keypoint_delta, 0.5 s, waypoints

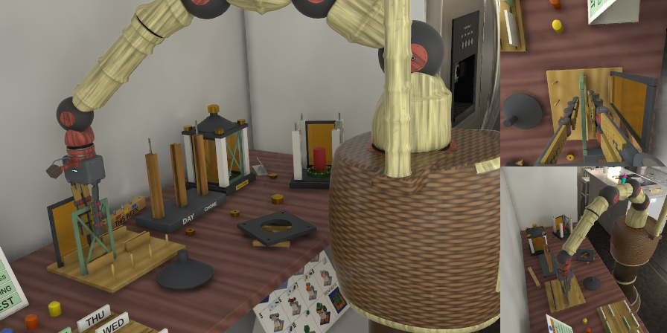R -418 576 1375, 0 100 0, -82 0 58, 19. Base. Camera 697, -2 31 95, 100 7 0

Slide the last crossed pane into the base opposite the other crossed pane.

R500500499484500512515500490 B500500500
